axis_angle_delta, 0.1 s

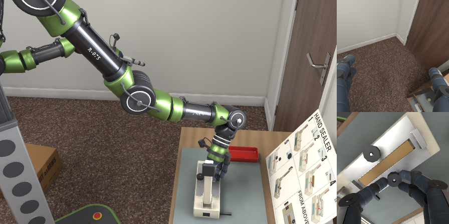R 484 -404 88, 1 0 -100, 96 29 1, 18, tips 0 -17 145, 12 20 146, -12 16 146. L 471 205 301, 78 26 -57, 31 -95 0, 126, tips 0 75 145, 12 -74 147, -12 -74 147. Base. Camera -88 -1039 1010, 41 69 -60, 84 -54 -3

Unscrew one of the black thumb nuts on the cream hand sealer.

right position: 0.0 0.1 0.0; rotation: 0.00 0.00 1.00 38.7; gripper: 0.2; thumb: 0.0 0.8 -0.4; index: 0.0 -0.6 -0.2; middle: 0.0 -0.8 -0.2
left position: 0.0 0.0 0.0; rotation: -0.26 -0.96 -0.05 0.1; index: 0.0 0.0 0.0
base: 0.0 0.0 0.0
